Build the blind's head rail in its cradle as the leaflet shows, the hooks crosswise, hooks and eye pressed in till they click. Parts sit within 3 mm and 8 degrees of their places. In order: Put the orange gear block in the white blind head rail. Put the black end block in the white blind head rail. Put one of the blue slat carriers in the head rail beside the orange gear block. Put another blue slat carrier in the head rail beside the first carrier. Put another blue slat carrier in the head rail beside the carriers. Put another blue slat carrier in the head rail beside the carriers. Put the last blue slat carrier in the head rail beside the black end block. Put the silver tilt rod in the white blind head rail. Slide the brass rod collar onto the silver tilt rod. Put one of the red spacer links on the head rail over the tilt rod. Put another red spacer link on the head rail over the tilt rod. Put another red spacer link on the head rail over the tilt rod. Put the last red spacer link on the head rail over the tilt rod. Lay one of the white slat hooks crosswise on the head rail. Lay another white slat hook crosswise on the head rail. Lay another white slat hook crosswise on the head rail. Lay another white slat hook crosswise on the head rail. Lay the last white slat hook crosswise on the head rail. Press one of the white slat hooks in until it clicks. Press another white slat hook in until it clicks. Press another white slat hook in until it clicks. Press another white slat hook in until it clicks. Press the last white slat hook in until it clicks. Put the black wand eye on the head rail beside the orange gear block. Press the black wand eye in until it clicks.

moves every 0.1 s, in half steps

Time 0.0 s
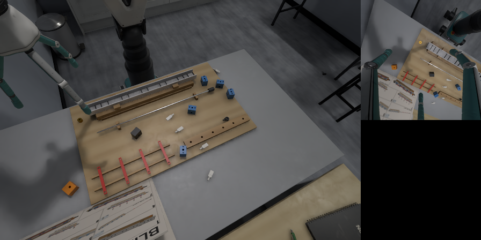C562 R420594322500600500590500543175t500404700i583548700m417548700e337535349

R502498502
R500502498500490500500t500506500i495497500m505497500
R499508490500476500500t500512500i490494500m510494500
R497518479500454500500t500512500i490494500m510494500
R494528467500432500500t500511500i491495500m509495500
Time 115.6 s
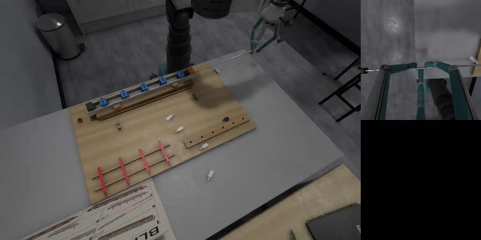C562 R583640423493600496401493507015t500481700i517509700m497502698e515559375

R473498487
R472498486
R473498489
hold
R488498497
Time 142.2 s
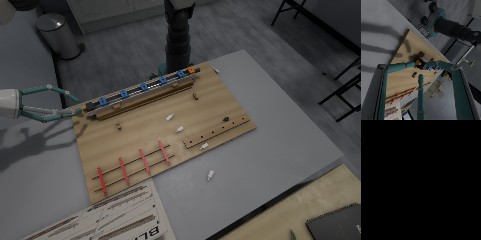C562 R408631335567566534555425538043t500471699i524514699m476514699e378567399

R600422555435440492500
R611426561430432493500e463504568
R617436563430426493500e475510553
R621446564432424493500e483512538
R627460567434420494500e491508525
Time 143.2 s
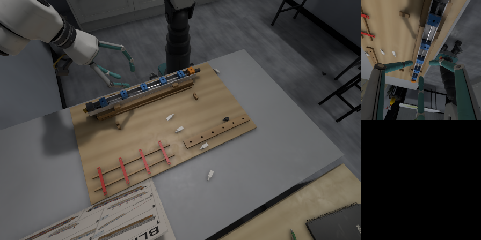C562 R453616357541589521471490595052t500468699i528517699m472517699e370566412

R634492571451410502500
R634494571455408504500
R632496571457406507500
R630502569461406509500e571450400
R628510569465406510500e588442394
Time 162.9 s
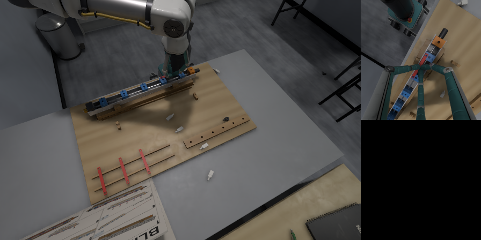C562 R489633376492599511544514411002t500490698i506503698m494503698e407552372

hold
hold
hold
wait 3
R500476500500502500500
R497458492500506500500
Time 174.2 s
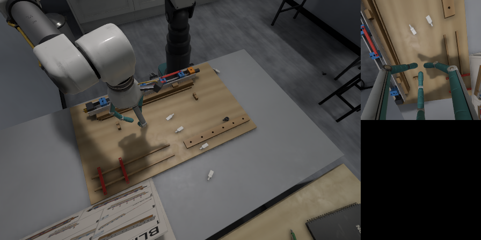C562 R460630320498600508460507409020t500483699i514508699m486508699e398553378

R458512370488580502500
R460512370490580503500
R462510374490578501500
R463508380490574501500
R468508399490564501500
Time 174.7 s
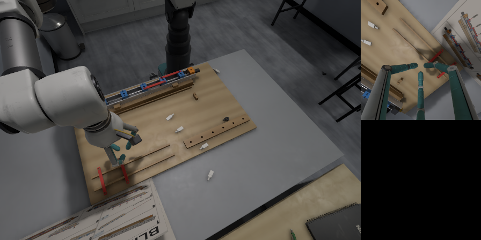C562 R452633294500600503419502441020t500483699i514508699m486508699e407554371

R476504422492550501500
R486502454494530501500
hold
hold
hold
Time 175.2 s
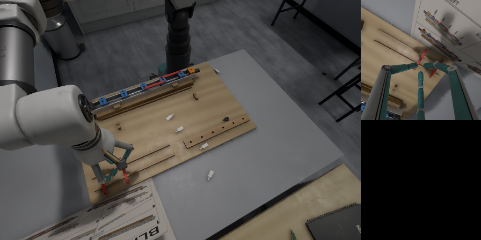C562 R450634286500600500410500456020t500483699i514508699m486508699e412555368

hold
R506512501
R510528497
R513542496
R513546496500502500500
R508544499e515518492
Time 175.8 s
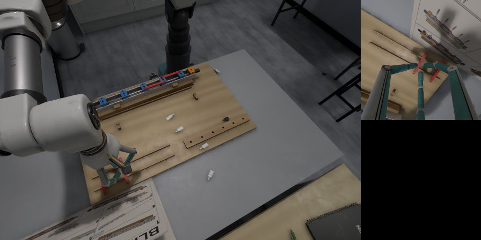C562 R451639285500600500410500456020t500483699i514508699m486508699e414557367

R504540502
R502526502
R502512502
hold
hold
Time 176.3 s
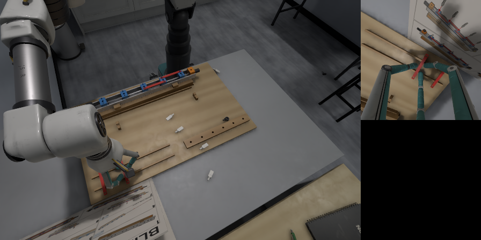C562 R451645285500600500410500457020t500483699i514508699m486508699e415559366

Rt500502500i499499500m502499500
Rt500504500i497498500m504498500
Rt500504500
Rt500504500i497498500m504498500
R501496504t500505500i497498500m504498500
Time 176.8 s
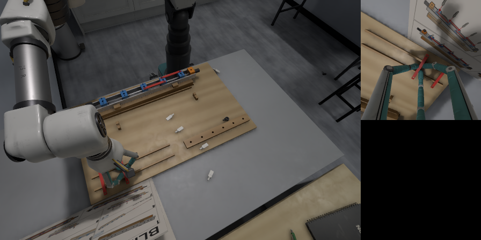C562 R452645285500600500410500457012t500487700i510506699m490506699e415559366

Rt500499500i497498500m504498500
Rt500499500i496498500m504497500
Ri496497500m505497500
Ri496497500m504497500
Ri496497500m505497500
Ri499499499m502498499
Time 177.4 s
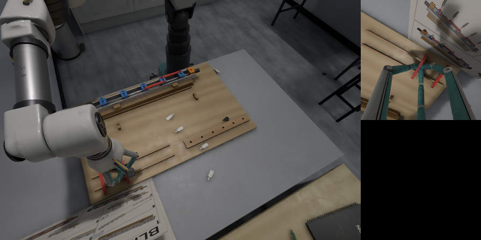C562 R452645285500600500410500457006t500485700i506504700m495504701e415559366

Rt500506498i495497497m506496497
R501494504t500509497i491495496m509494495
R501476508500496500500
R500456518500490500500
R502446551500470500500t500505498i491496496m510495496
R503450591500446500500t500506498i490495496m511494495
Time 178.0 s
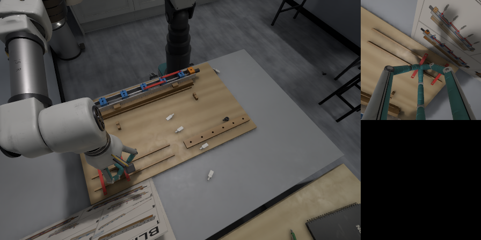C562 R452641287500600500412500453000t500490698i505502699m496502699e412557368

R502460627500424500500t500507498i489495496m512494495
R502466645500412500500
R502468656500406500500
R504470658502404500500i489494495
R504470658502404500500
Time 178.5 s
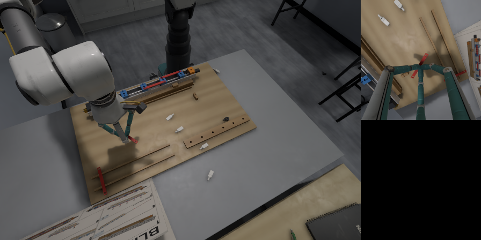C562 R452634313500600499451499413000t500490698i505502699m496502699e393556381

R504470660502404500500
R504470660502404500500
R504470658502404500500
R503472654504406501500
R502476641504412501500
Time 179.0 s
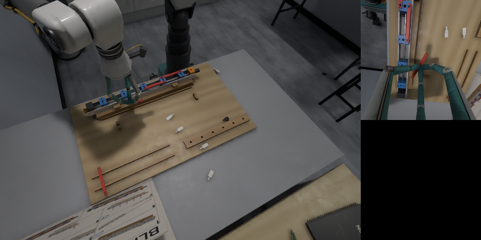C562 R453629343500600498513498401000t500490698i505502699m496502699e380560395

R502494611504432501500
R502512577502454500500
R503518541502476500500
hold
R501504508
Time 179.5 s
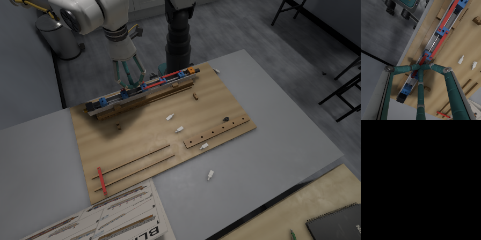C562 R454630358500600499544499410000t500490698i505502699m496502699e376562401

hold
hold
hold
R502498502502500502500
R502498500504500502500
R502498500505500505500
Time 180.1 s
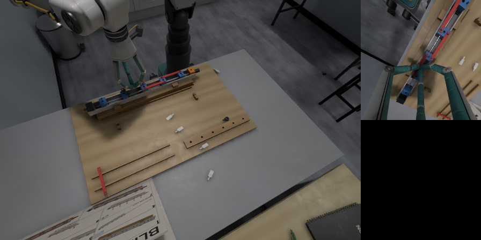C562 R453630359500600501545501411000t500490698i505502699m496502699e376562401

R502498498505500505500
R502498500505500505500
R502498500505500505500
R502500500507500505500
R502500500507500505500
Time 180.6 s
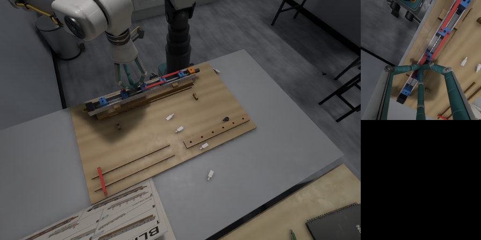C562 R453630358497600505545506411000t500490698i505502699m496502699e378561398

R504500501507500505500e510490483
R504498501505500505500
R504498501505500507500
R502498500505500505500
R502502500505500505500
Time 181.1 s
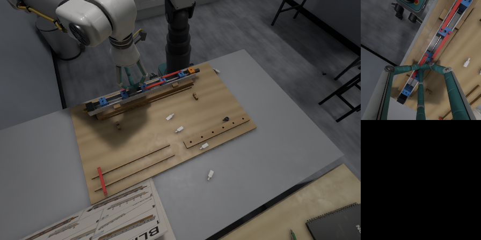C562 R454630358493599510544512411000t500490698i505502699m496502699e381559394

R502504500
R500508502
R500510502
R500510502
hold
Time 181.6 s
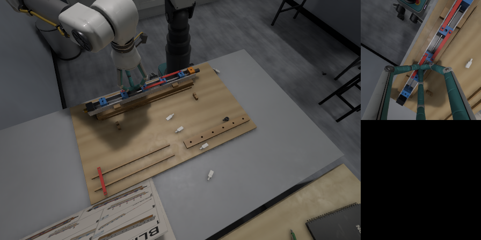C562 R453632358492599511544514411000t500490698i505502699m496502699e382560393

hold
hold
R502498502m511494495
Rt500504498i494498497m506497496
Rt500498500i503503500m497502499
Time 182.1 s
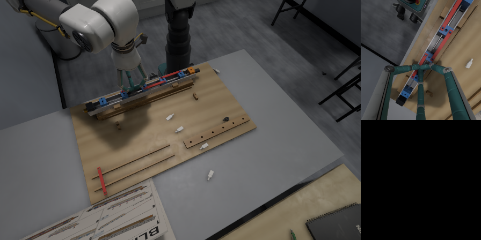C562 R454633358492599511544514411000t500490698i504502699m496502699e382560393

Rt500494501i509506501m490506501
Rt500493501i509506501m490506501
Rt500493501i507504501
Rt500497500
Rt500500501
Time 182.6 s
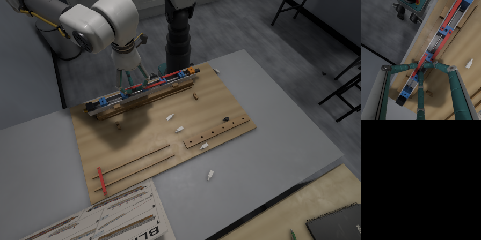C562 R454633358492599511544514411021t500483700i514508700m485508699e382560393

Rt500501500
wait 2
R500476500
R499458494500506502500
R492456465496522501500
R484468433494540503500
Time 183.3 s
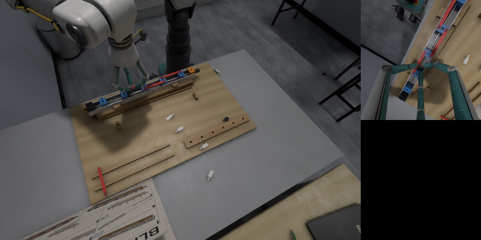C562 R453628355492599511539513409021t500483699i514508700m485508699e382559393

R474488400492558503500e512488483
R471500379490570503500e519486478
R469508367488578502500
R467510365488580502500
R465510362488582502500
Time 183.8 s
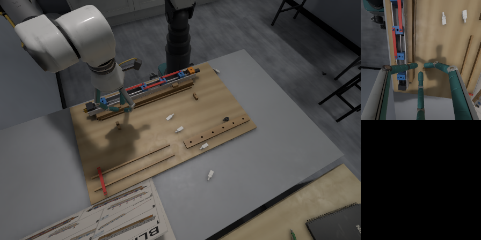C562 R447629331495600508492508401021t500483699i514508700m485508699e386556388

R465512362490580503500
R465510362490580503500
R467512363488580500500
R467510365488582500500
R467512365488580498500e572496443
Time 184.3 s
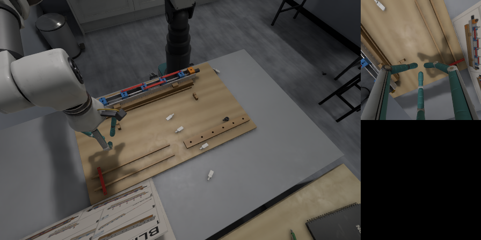C562 R440631303498600505441502420021t500483699i514508700m485508699e396555379

R467510367490578499500
R470510373490574499500
R473506394492564499500
R480504421494550499500
R488500452494530499500
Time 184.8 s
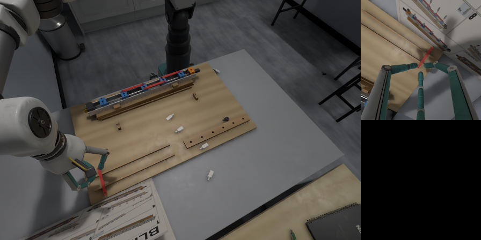C562 R434634281500600502412501453021t500483699i514508700m485508699e411556368

hold
hold
R500498502498502502500
hold
hold
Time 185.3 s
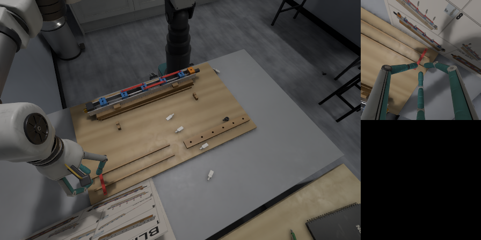C562 R434634278500600500410500457021t500483699i514508700m485508699e414556367

R508510501
R513526496
R515540494
R515546494
R510546497
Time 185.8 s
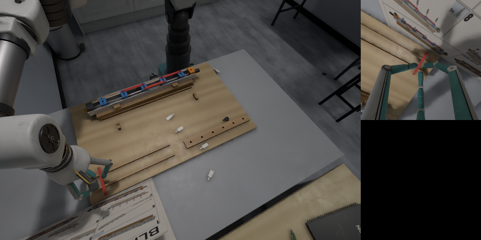C562 R436640277500600500410500457021t500483699i514508700m485508699e416559366

R506540501
R502528502
hold
hold
hold
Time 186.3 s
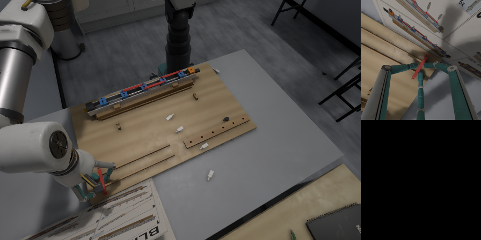C562 R436645276500600500410500457021t500483699i514508699m485508699e417561365

Rt500502500i498499500m502499500
Rt500505500i496498500m504498500
hold
Rt500505500i496498500m504498500
Rt500505500i497498500m504498500
Rt500499500i497497500m504498500
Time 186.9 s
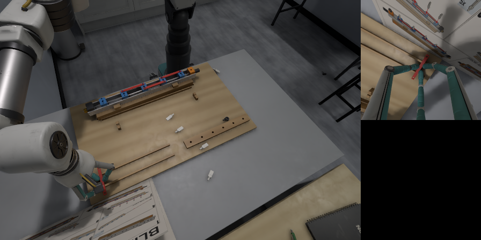C562 R436645277500600500410500457010t500489700i510507699m490506699e417561365

Rt500499500i496497500m504497500
Rm504497500
Ri496497500m504497500
Ri496497500m505496500
Ri495497500
Rt500505499i496497498m505497498
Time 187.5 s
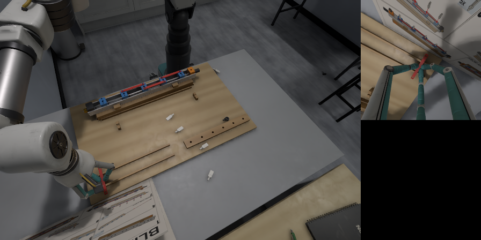C562 R436645277500600500410500457005t500486700i506504701m495504701e417561365

Rt500509497i491495495m509494495
hold
R501494504
R501478508t500506498i491495496m510495495
R502458516500492500500t500507498i490494496m511494495
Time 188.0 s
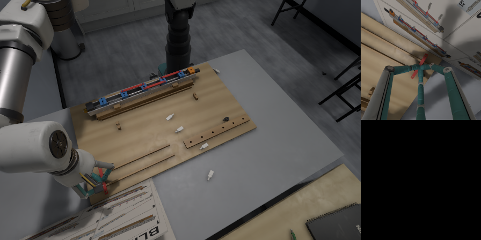C562 R436644277500600500410500457000t500491698i505502699m496502699e417561365

R502448549500472500500t500508497i489494495m512493494
R502450583500448500500m512493495
R501460617500426500500
R501464635500412500500
R504468646502404498500
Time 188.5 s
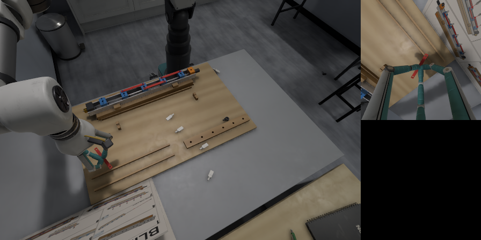C562 R436636294499600499434499425000t500491698i505502699m496502699e401557375

R505468648502402498500
R505470650502402500500
R505470650502402500500
R503470650502400500500
R503470648502400500500
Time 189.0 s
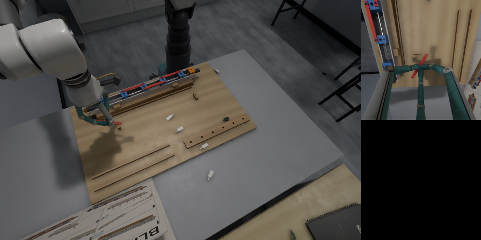C562 R437630323500600499494499400000t500491698i505502699m496502699e383559392

R504472644502404500500
R503476633504412501500
R503494603504434501500
R504512567504456501500
R501518536502478500500
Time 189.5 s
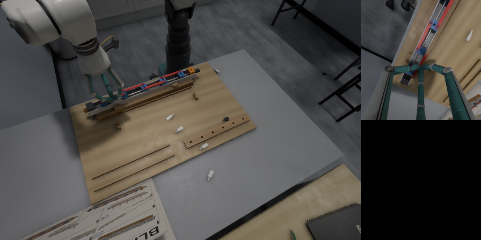C562 R438629344500600499542500409000t500491698i505502699m496502699e374564405

R502512516
hold
hold
hold
R502498502504500501500
R502498500504498502500
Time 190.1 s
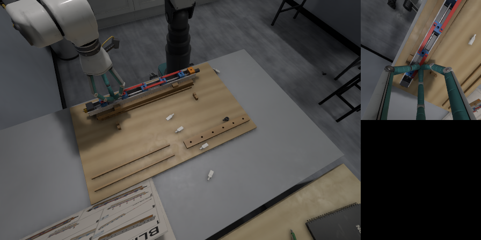C562 R438630345500600500544500410000t500491698i505502699m496502699e373564406

R504498501505498505500
R504498501505500505500
R504496501505500505500
R504496501505500505500
R504498501507500505500
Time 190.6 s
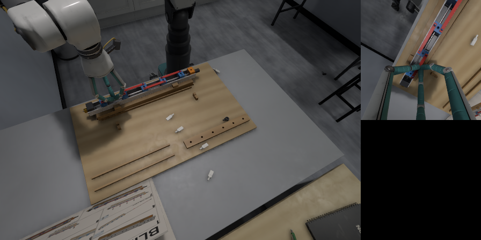C562 R438630345497600504545505411000t500491698i505502699m496502699e375563403

R504498501507500505500
R504498501507500505500
R502498500505500505500
R502498500505498507500
R502498500505498507500
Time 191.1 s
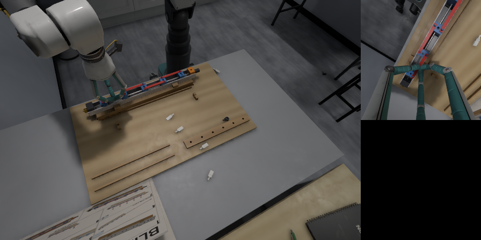C562 R438630345494599509545511411000t500491698i505502699m496502699e377562399

R504502501505500505500
R504504501504500502500
R502510502
R502510502
R502508502
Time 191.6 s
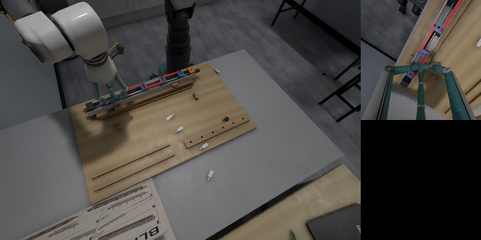C562 R439632345492599511545514412000t500491698i505502699m496502699e379562397

hold
hold
hold
Rt500507498i491495496m510494495
Rt500501499i498499498m502499498
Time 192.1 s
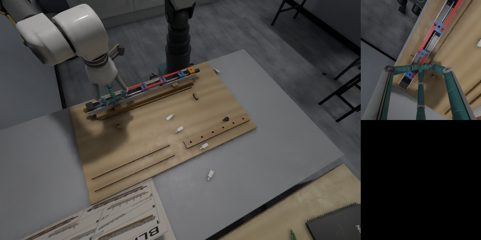C562 R439632345492599511545514412000t500491698i504502699m496502699e379562397

Rt500495501i507504500m493504500
Rt500493501i510506501m490506501
Rt500493501
hold
Rm498501500
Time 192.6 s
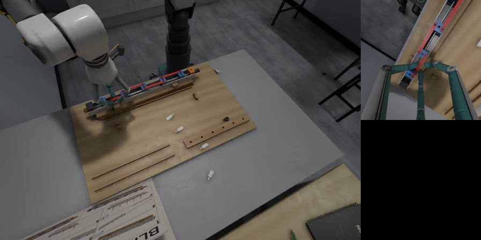C562 R439633345492599511545514412020t500483699i514508700m486508700e379562397

hold
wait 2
R502476502500502500500e501490496
R508458501502508500500
R529458492503528494500
R552476484505550491500
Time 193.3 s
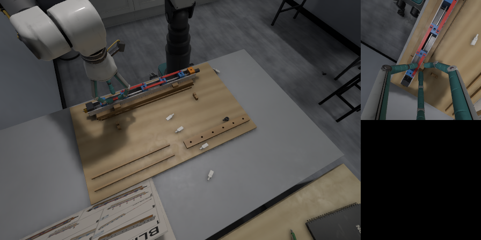C562 R441628344494599513539514409021t500483699i514508700m485508700e380560396

R573498477510572487500
R586512473514584486500
R592520471518590486500e538490454
R595524470522592487500
R595524468526592489500
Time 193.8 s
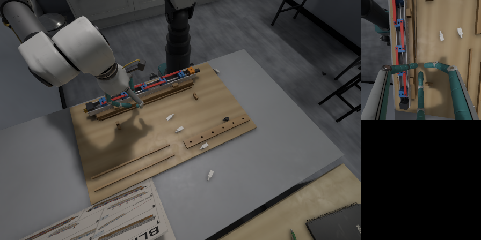C562 R459631339512597522486524404021t500483699i514508700m485508700e387558388

R595524468527590491500
R593524469531588492500
R588524471533584494500
R576520475531570496500
R559516481525554497500
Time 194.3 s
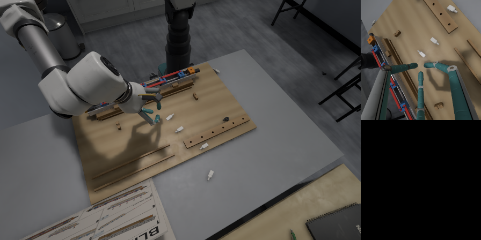C562 R477635333531590530440543433021t500483699i514508700m485508700e395559379

R537508491514534498500
hold
hold
hold
hold
hold
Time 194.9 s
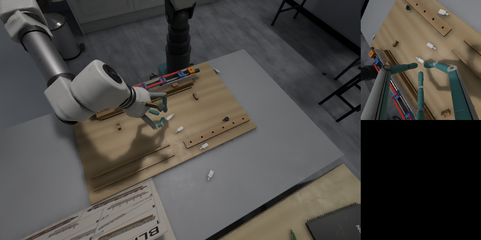C562 R481636332535588531433547442021t500483699i514508700m485508700e397560377

R506510503505498495500t500501500i498499499m503499499
R510522503509498489500t500505498i492496497m508496497
R518536504516498484500t500501500i498499500m502499500
R521544507516498482500t500503499i495497499m505497499
R525546513514498486500t500498502i504502502m496502502e520526486
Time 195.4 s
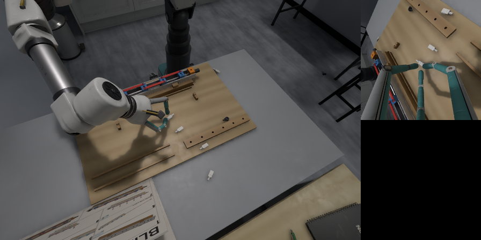C562 R483642332542583538438556445011t500486698i509505698m491506698e399564376

R522542517507498491500t500499501e513518492
R516528514m496502501
R509514511500500498500
hold
R501500504
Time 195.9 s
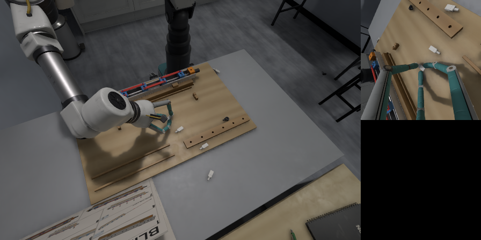C562 R486646334544581540440559446017t500485700i513507699m487507699e401566375

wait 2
Rt500505500i496498500m504498500
hold
Rt500505500i496498500
Rt500505500i500501500m500501500
Rt500505500
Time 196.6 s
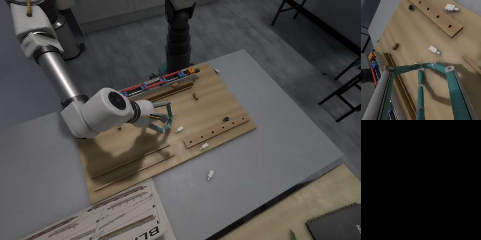C562 R486646334544581540440559446009t500491700i511505700m489505699e401566375

Rt500505500
Rt500501500i497500500m502500500
Rt500504498i492497498m507497498
Rt500506497i488495496m511495496
Ri490496496
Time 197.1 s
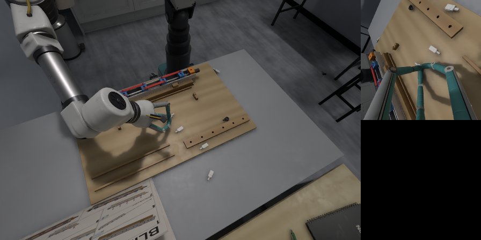C562 R486646334544580540440559446000t500498698i508503699m492503698e401566375

Ri490496497
Rt500501500i496499499m504499499
hold
Rt500501500
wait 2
R502492502
R502480502
R502468502
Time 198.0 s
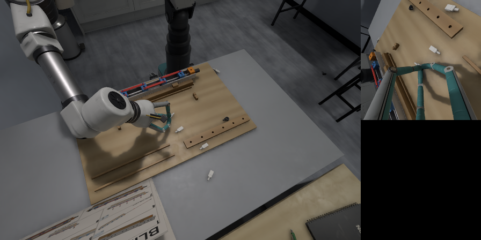C562 R486646334544581540440559446001t500497698i508503699m492503698e400566375

R502460502
R501464504t500500501i501502501m498502501
Rt500501500i497500499m502500500
R499486504t500502499i495498498m505498499
Rt500500501i495498500m504498500
